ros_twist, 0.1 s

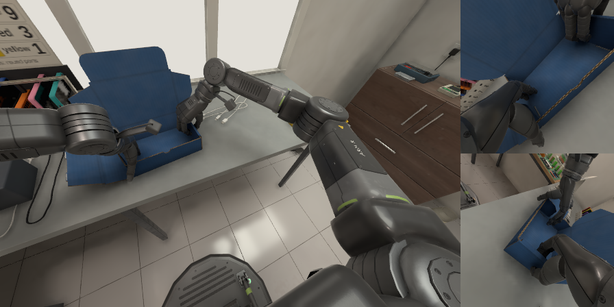R 606 -103 35, 16 1 -99, -19 98 -2, 5, tips 14 35 124, 23 56 124, 6 56 123, -10 44 56, -22 42 51. L 525 91 26, -17 4 -99, -99 -1 17, 95, tips -2 4 121, 21 -103 125, 4 -110 124, -10 -100 123, -28 -103 103. Base. Head -24 40. Camera 184 -35 446, 53 -31 -79, -40 -91 9

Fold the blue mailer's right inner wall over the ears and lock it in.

right_twist: {linear: {x: 0.007, y: 0.000, z: 0.008}, angular: {x: 0.46, y: 0.04, z: 0.02}}
right_gripper: {position: 0.000}
right_thumb: {thumb_x: 0.000, thumb_y: 0.000, thumb_z: 0.000}
right_index: {index_x: 0.006, index_y: 0.010, index_z: 0.007}
right_middle: {middle_x: 0.000, middle_y: 0.000, middle_z: 0.000}
right_ring: {ring_x: 0.000, ring_y: 0.000, ring_z: 0.000}
right_little: {little_x: 0.000, little_y: 0.000, little_z: 0.000}
left_twist: {linear: {x: 0.000, y: 0.000, z: 0.000}, angular: {x: 0.00, y: 0.00, z: 0.00}}
left_gripper: {position: 0.092}
left_thumb: {thumb_x: 0.000, thumb_y: 0.000, thumb_z: 0.000}
left_index: {index_x: 0.000, index_y: 0.000, index_z: 0.000}
left_middle: {middle_x: 0.000, middle_y: 0.000, middle_z: 0.000}
left_ring: {ring_x: 0.000, ring_y: 0.000, ring_z: 0.000}
left_little: {little_x: 0.000, little_y: 0.000, little_z: 0.000}
cmd_vel: {linear: {x: 0.000, y: 0.000}, angular: {z: 0.00}}
head: {pan: 0.00, tilt: 0.00}
